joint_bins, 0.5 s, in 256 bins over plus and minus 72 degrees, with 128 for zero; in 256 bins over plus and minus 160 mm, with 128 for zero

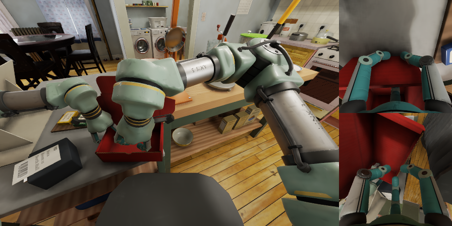R joints 109 3 -81 123 -118 97 102, 323 115 968, 21 28 -94, -97 18 -17, 26, tips 0 -21 146, 18 11 147, -18 11 147. L joints 108 58 -107 124 -113 96 67, 412 264 862, 5 -5 -100, 86 51 2, 27, tips 0 21 147, 19 -11 147, -18 -11 147. Torso joints 242. Base. Head 0 42. Camera 109 2 1285, 74 0 -67, 0 -100 0

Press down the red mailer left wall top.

124 122 125 133 104 112 126 47 128 128 128 128 128 128 128 128 128 128 128 128 128 128 128 128 49 128 128 128 128 128 128 128 128 128 128 128 128 128 128 128
